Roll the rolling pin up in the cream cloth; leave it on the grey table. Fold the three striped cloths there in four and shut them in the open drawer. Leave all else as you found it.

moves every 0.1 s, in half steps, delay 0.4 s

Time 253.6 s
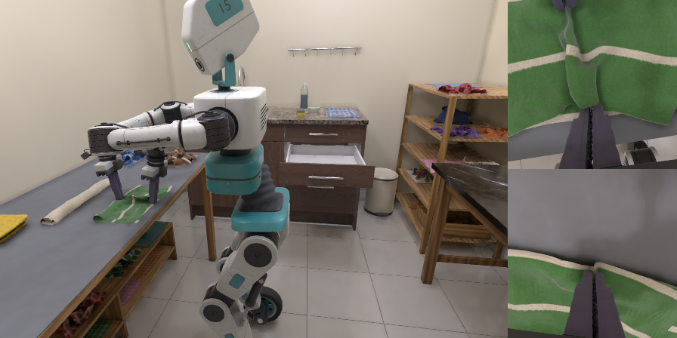C521 R355638537510599499509500600002e409556580 L390641534479598504518500598003e392554460

R500490500 L498484499
R500478500 L500472500500498497500
R500470500 L499462502500496497500
R500462500 L499454502501494496500
R500456500 L500450500501492493500
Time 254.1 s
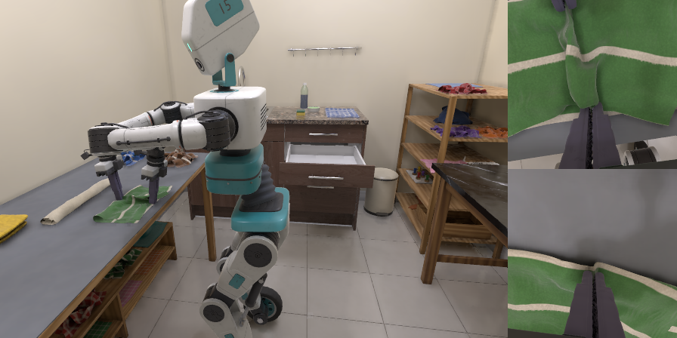C521 R355638537510599499509500600002e409556580 L390641534480598504518500598003e392554460

R500460500 L500456500499494494500
R500470500 L500466500501496496500
R500484500 L500482500501496498500
L500494500
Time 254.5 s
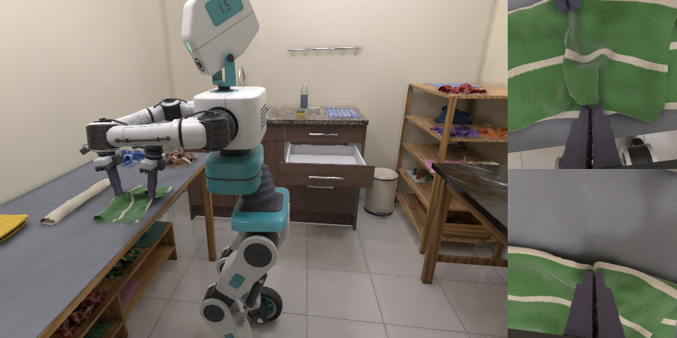C521 R355631537510599499509500600002e409552581 L390633534482598504515499599003e392551459

R500500500
hold
R500498500 L500498500
R502484501 L503484500
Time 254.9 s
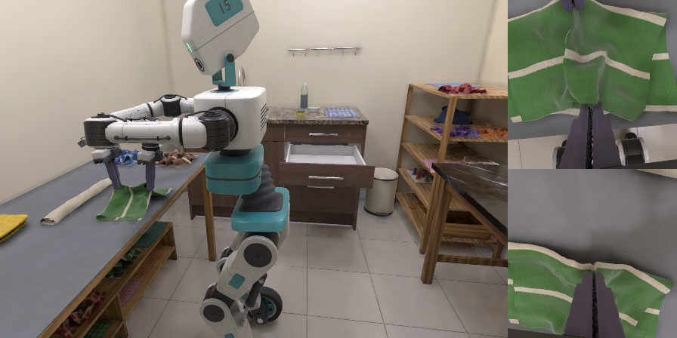C521 R355625537510599499509500600002e409548582 L390625534485599503511498599003e392547458

R503466500 L504466498
R506450499 L507450498
R508440499 L508440499
R508432499 L508430499
R508428499 L508426499
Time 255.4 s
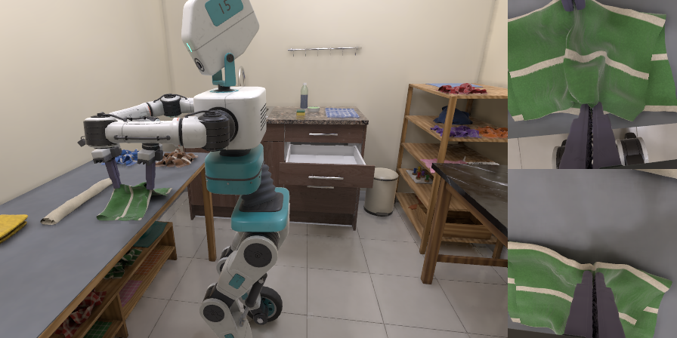C521 R355623537510599499509500600002e409548582 L390624534485599503511498599003e392547458

R508426499 L510426497
R508428499 L510426497498500499500
R508434499 L510430497
R507440501 L508438499
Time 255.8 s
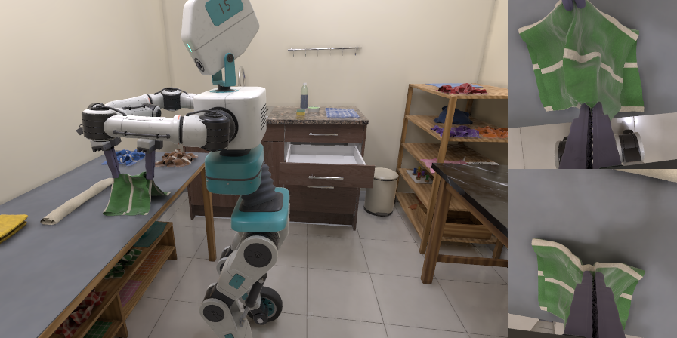C521 R357611537510599499509500600002e409541584 L392611534484599503511498599003e392540457

R506450499 L506452499
R503464500 L503464500
R503482500 L501480498
hold
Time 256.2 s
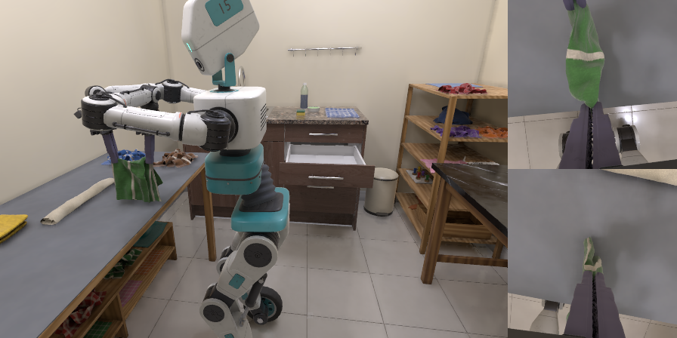C521 R358595537510599499509500600002e410533584 L394595533485599503511499599003e394533457

R500500500
hold
hold
hold
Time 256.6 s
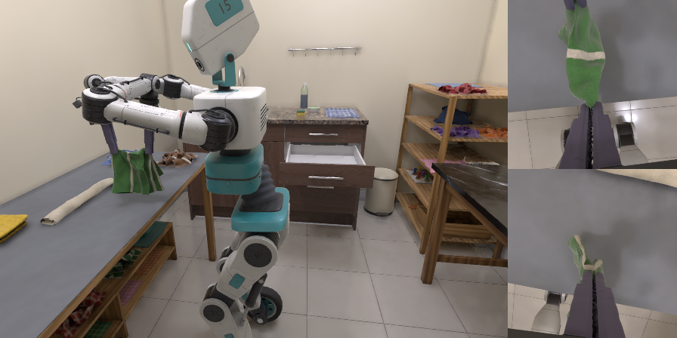C521 R359587537510599499509500600002e411529583 L395587533485599503511499599003e395529457

hold
hold
hold
hold
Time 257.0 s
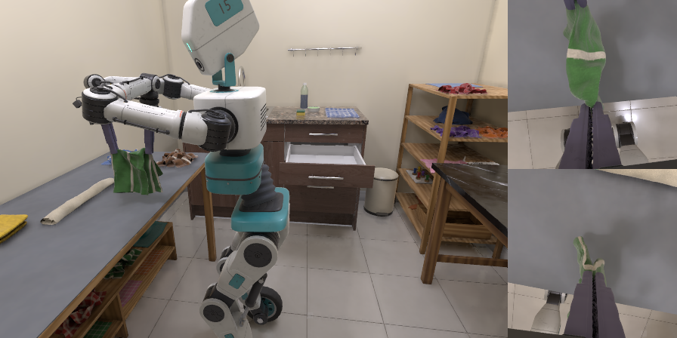C521 R359587537511599499509500600002e411529583 L395587533485599503511499599003e395529457

hold
hold
hold
hold
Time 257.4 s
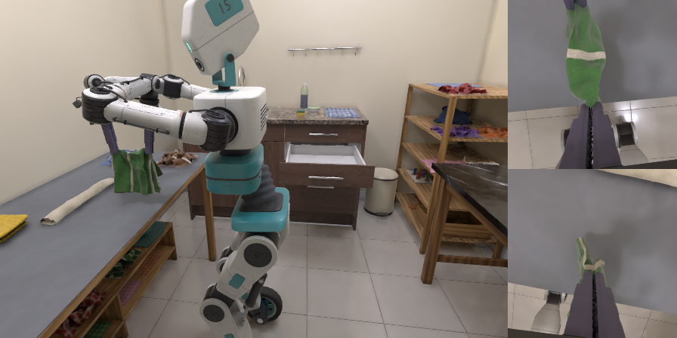C521 R359587537510599499509500600002e411529583 L395587533485599503511499599003e395529457

hold
R501506524 L501506524
R503516551500502500500 L503516548
R503524574500504500500 L505524568
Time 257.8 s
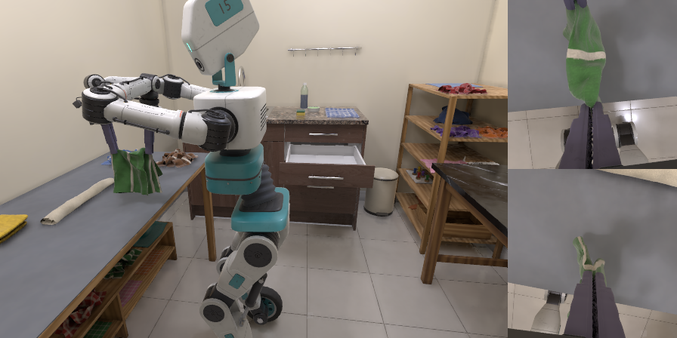C521 R359587537510599499509500600002e411529583 L395587533485599503511499599003e395529457

R505526583500504500500 L505526578
R507530585501504498500 L504528579
R505532581501504498500 L504532575
R503534561500504500500 L504534559
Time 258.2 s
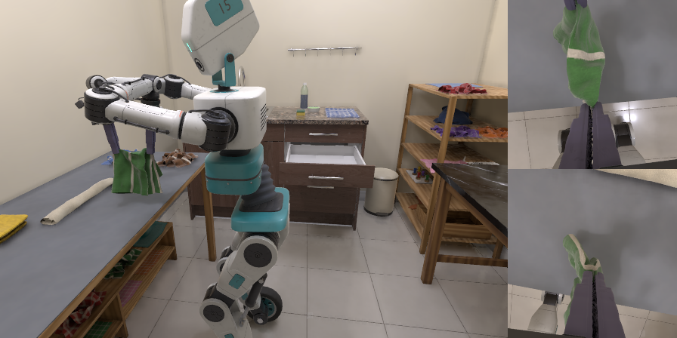C521 R360588540510599500509499600002e412530589 L395588536485599503511499599003e394529462

R503534538 L501534537
R499536504503502500500 L498536503507500501500
R495536473506500499500 L495538473510500500500
R493540448508500499500 L491538450514500498500
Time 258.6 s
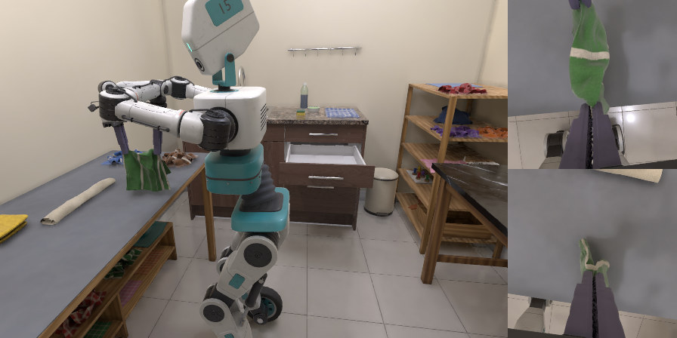C521 R361595560511599499513499599002e414532604 L396595555485599502511500599003e396533479

R490540441507500501500 L490540441514500496500
R491542444 L493544441512500497500
R493546448502500501500 L493546444512500497500e496526415
R493550451500500503500 L492548445512500497500e501528414
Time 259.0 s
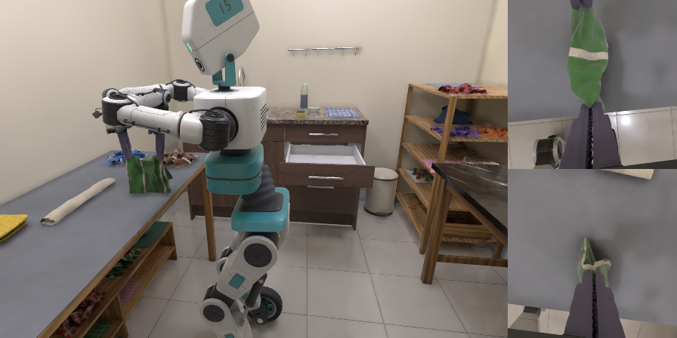C521 R361602564511599500515499599002e414536606 L396602558485599505511497599003e395537478

R493552448501500506500 L491550447512500497500
R491550450501500506500 L492552445511500499500
R493552451499500507500 L492552445511500499500
R492550453501500508500 L493550448511500499500
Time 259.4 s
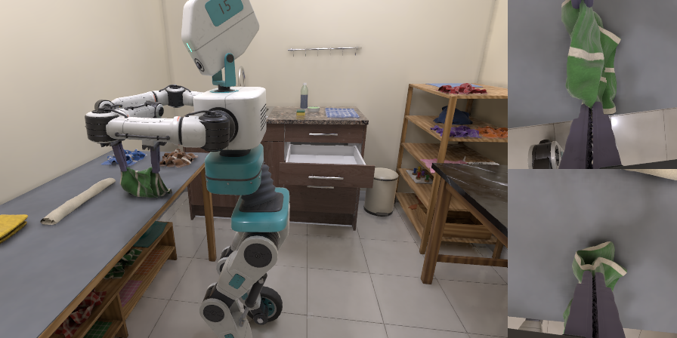C521 R359612550511599504514494599002e410541594 L394612544486598517511485598003e392544459

R495548455502500507500 L492548453511500499500
R494544459501500506500 L494544457510500497500
R494540465499500507500 L495540461510500497500
R495532473 L495532468
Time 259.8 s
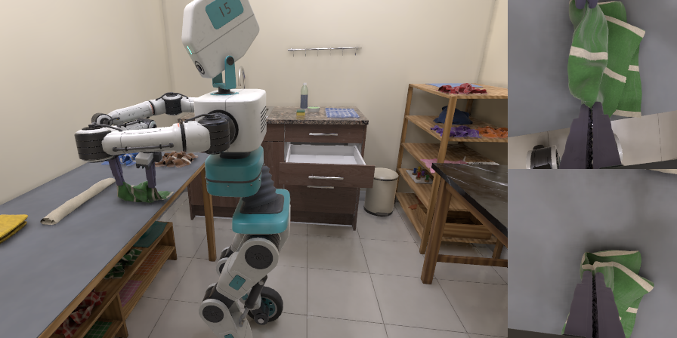C521 R357624539507600505515494599002e409548585 L392624532488596526511476596003e394553440

R496524479500498503500 L497524475506500499500
R497512488 L497512488
hold
hold
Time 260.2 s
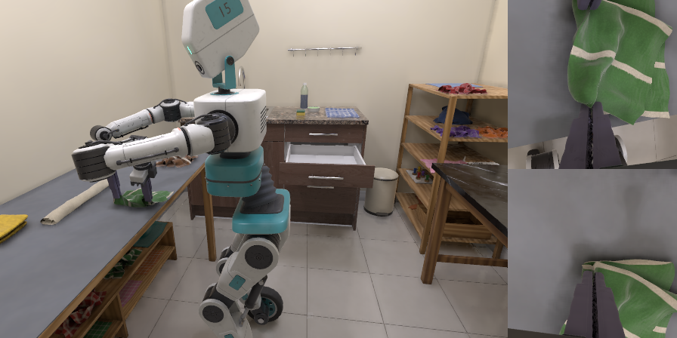C521 R356634530502600505515494599002e409553577 L391633523489594533510468594003e400560426

L500500500
hold
hold
hold
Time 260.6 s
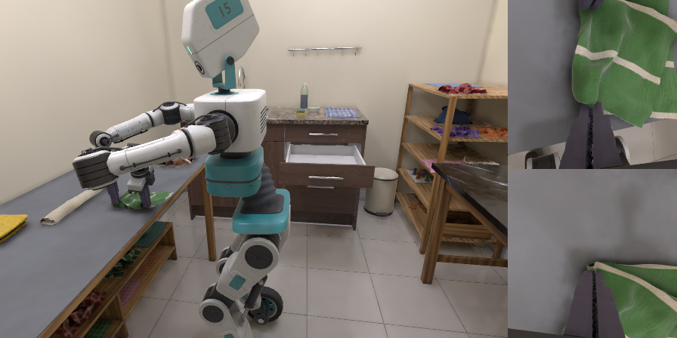C521 R356637527501600506514494599002e409555574 L390637519490593536510465593003e403562421

R500502500 L500504500492500501500
R500506500 L500508500483500502500
R500508500 L499510502482500504500
R500506500 L500510500485500503510e483490535
L499506492490500503500e491488521
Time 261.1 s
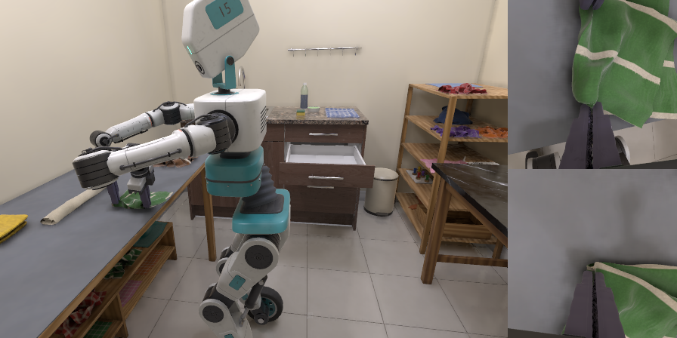C521 R356637527501600506514494599002e409555574 L390637519489593535510466594003e403562421

L497500488497500500527
L498498486
L498492486498500499510
L499476494494500501500
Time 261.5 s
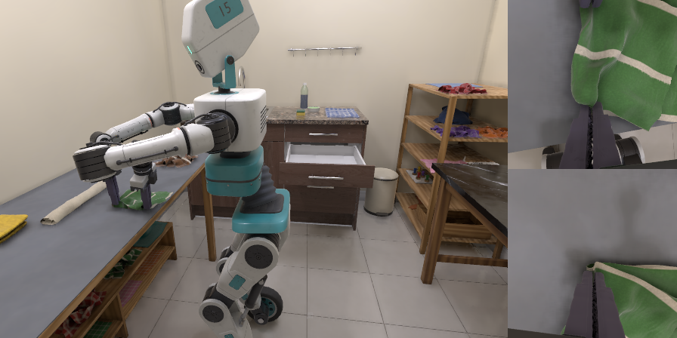C521 R356638527501600505514494599002e409556574 L390639519487596523511478597004e399560429

L500460503489500501504
L501454508485500503500
L502458514482500504500
L508476529484500500500
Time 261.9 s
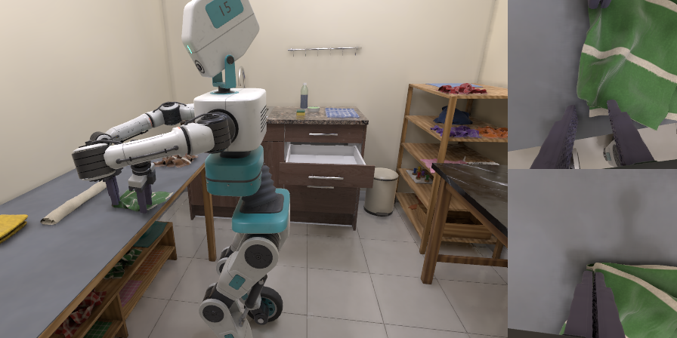C521 R356638527501600506514494599002e409555574 L390638516488597522511479597040e399559427

L514494547488500496500
L518502565489500494500
L522504576491500493500e486498601
L521506570492500491500
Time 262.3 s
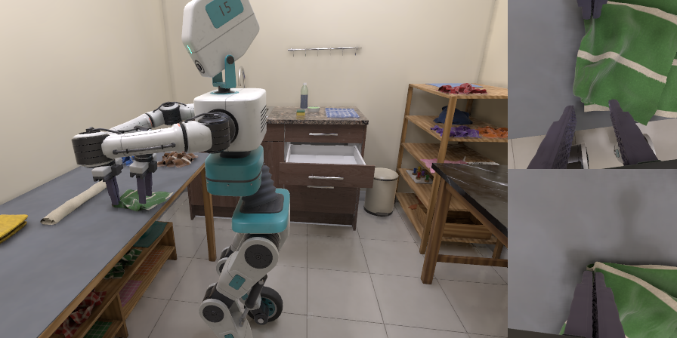C521 R356638527501600506514494599002e409555574 L390628519486598511511491599044e396553435

L516504554495500493500
L509502530498500496500
hold
hold
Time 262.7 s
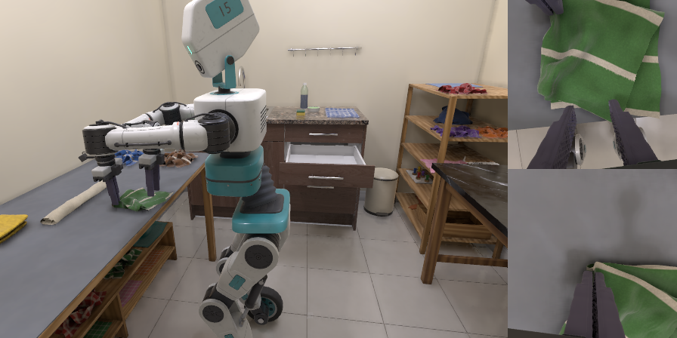C521 R356638527501600506514494599002e409556574 L394629533491600503511498599044e392552455

L500500500
L500502500502502501491
L501506498501504506500
L502512497500508510476
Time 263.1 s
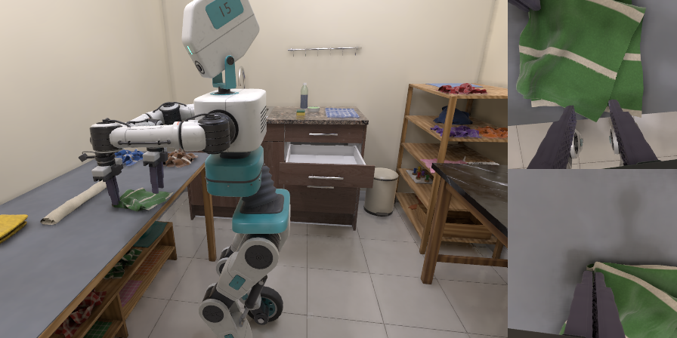C521 R356638527501600506514494599002e409556574 L396629539493600500511500599044e392553464

L502516497500512513500
L501520496500514516481
L501524496500514516500
L501524496500514516493
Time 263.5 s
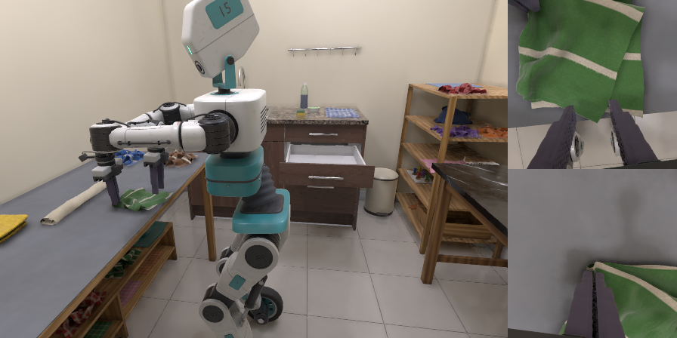C521 R356638527501600506514494599002e409556574 L396630538491600501513500599038e392553464

L501522496500512513500
L502520497499508507500
L501518498
L500518500499500502500
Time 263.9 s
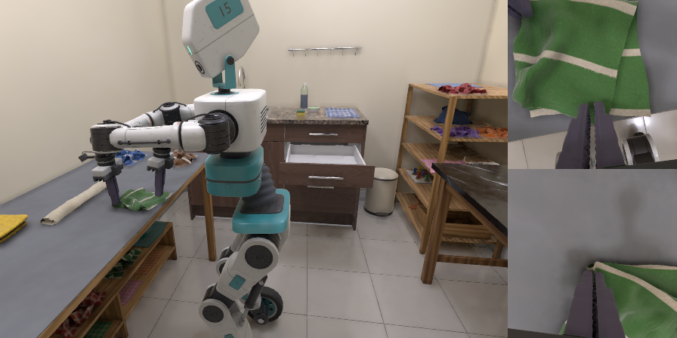C521 R356638527501600506514494599002e409556574 L397635538479598503523502597000e392553464

L500514500
L499510502
L499506504
L501502508503496500500
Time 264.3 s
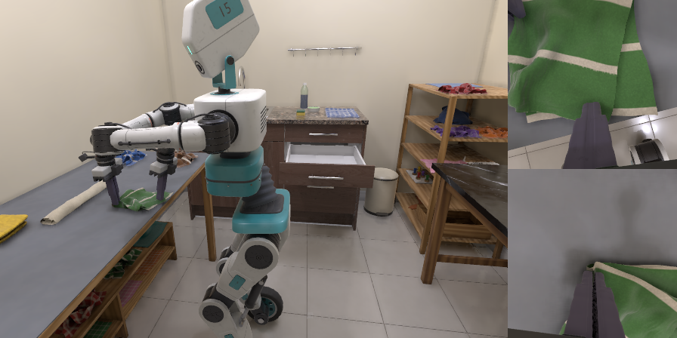C521 R356638527501600506514494599002e409556574 L397639537475597504528504596000e392555465

L502502517503492500500
L501502524503490500500
L502502530504488498500e503502525
L504502534504486498500
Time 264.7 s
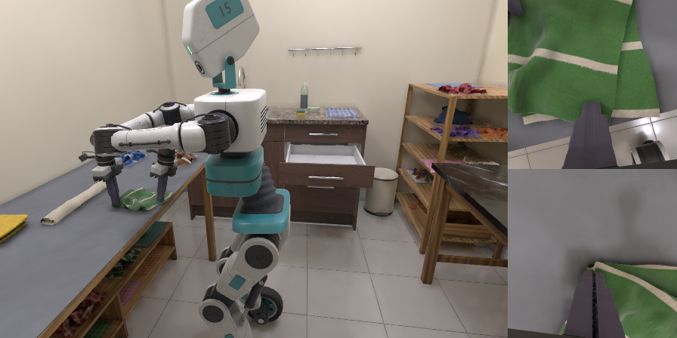C521 R356638527501600506514494599002e409556574 L397641537474597503527504596000e392556466

L504502534503486500500
L504502534504486501500
L504502534506486499500
L504502531506488499500
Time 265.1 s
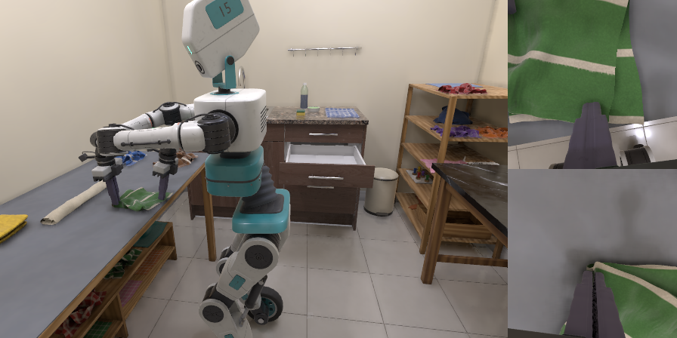C521 R356638527501600506514494599002e409556574 L397640542474597503521502598000e393557470

L503502525503490500500
L501502518503492500500
hold
hold
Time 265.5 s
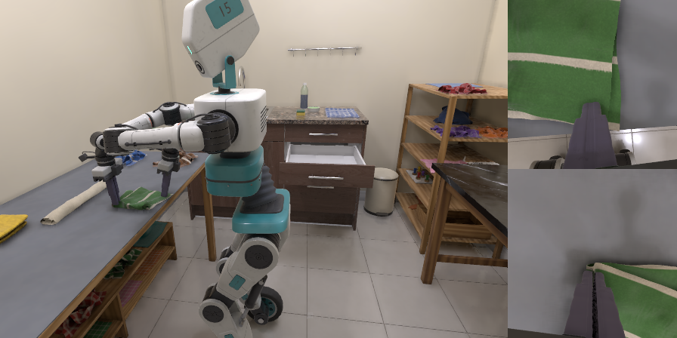C521 R356638527501600506514494599002e409556574 L398640549474597503510499599000e394559476

hold
L500488503500500500510
L500474503500500500520
L500466500
L498470496500500500526
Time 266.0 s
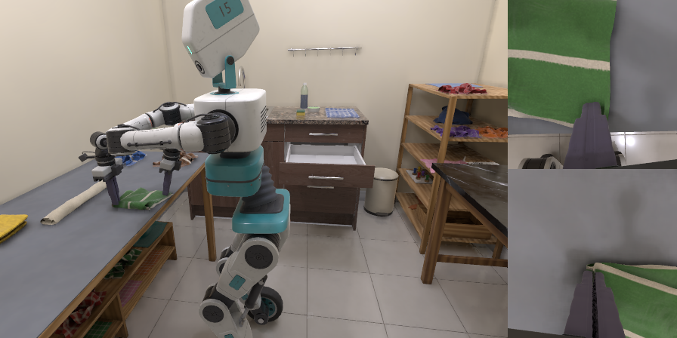C521 R356638527501600506514494599002e409556574 L398640553474597503504498600000e395560480

L494480488500500497500
L491488475501502496508e492486468
L485492455499502494500
L480494438496502492504
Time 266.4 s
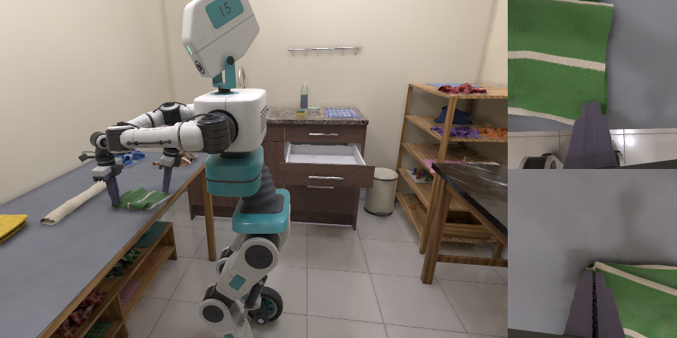C521 R356638527501600505514494599002e409556574 L399636553474597503504498600001e395558480

L474496426496502489500
L474496420499502489503
L474496420499502489500
L476498427497502490500e504490427
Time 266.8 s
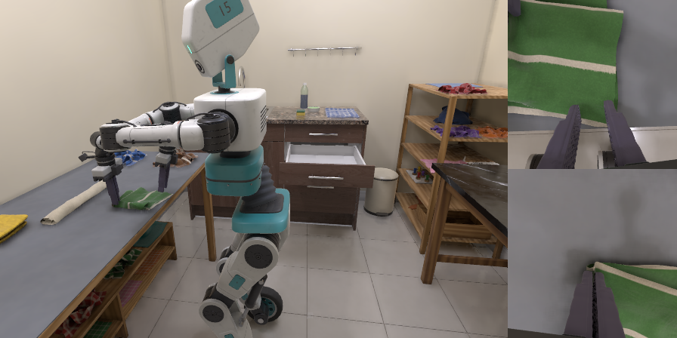C521 R356638527501600505514494599002e409555574 L397632547477597504505497600031e393555473

L480498441497502490500
L485498455498502493500
L491500475
L496500492498500499503
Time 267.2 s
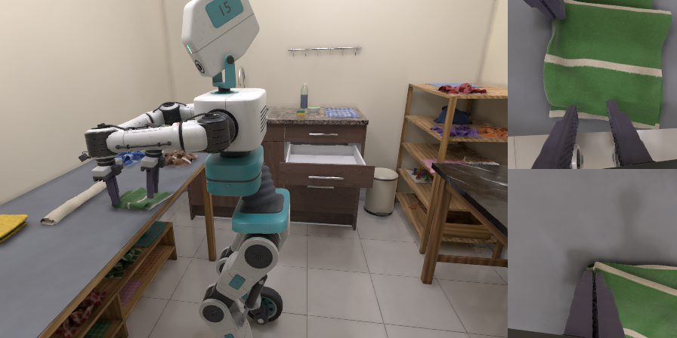C521 R356638527501600505514494599002e409555574 L391631530485599503507498600038e392555455

hold
hold
hold
hold
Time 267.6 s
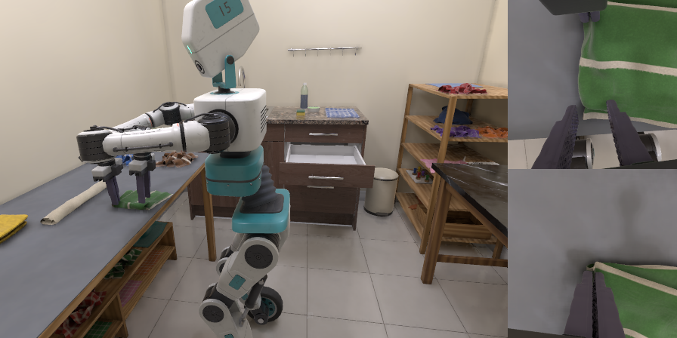C521 R356638527501600506514494599002e409556574 L388631520490599502508499600038e393554445

hold
hold
L500514497503504500500
R499504502 L499530494506508499500
R500506500 L499536492506508499500
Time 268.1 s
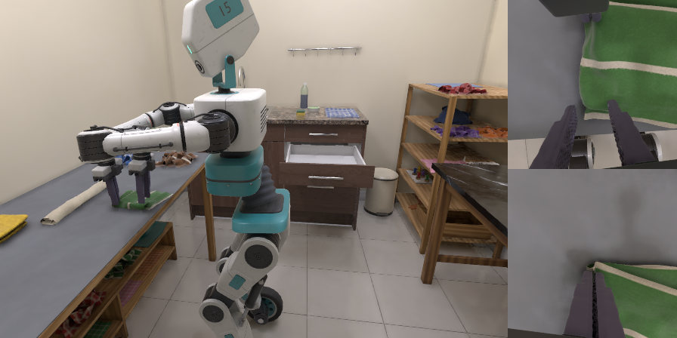C521 R356638527501600506514494599002e409556574 L388631520490599502508499600041e393553445

R500506500 L499534492506508499500
R500508500 L501526496
L498518499
R500510503 L497512500
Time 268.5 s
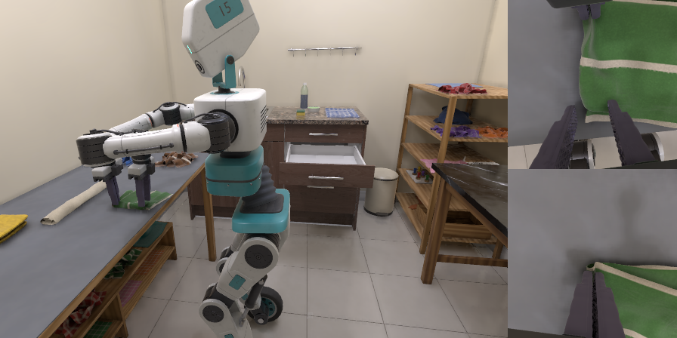C521 R355638527501600505514494599002e409556574 L387635520490599504512497599041e394555443

L500510500
hold
hold
hold
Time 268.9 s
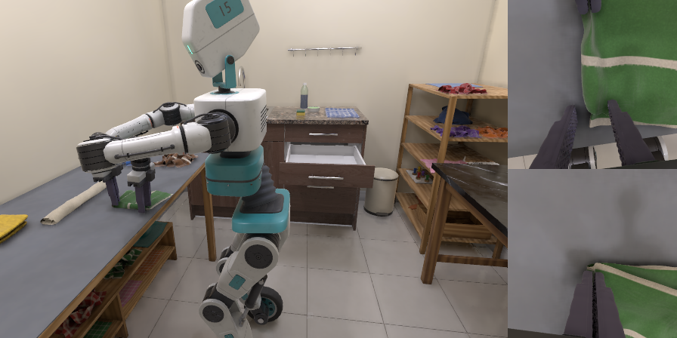C521 R355638527501600505514495599002e409556573 L387640519491599507514495599041e395559440

L499502502500500500496
L499502502500500500491
L499502504
L501502506500500500484
R501508506 L501502506
L501502506498500499493
L501502506
